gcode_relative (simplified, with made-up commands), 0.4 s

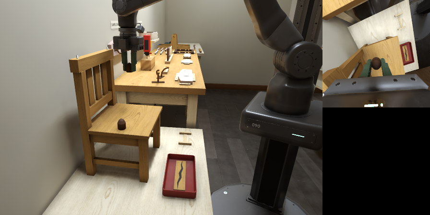R 282 -555 355, 0 0 -100, -18 98 0, 27. Base. Camera 942 35 531, -78 -51 -37, -55 83 1

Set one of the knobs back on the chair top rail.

G91 G1 X10.6 Y-33.8 Z86.5 A0.0 B0.0 C-7.2 S9.9
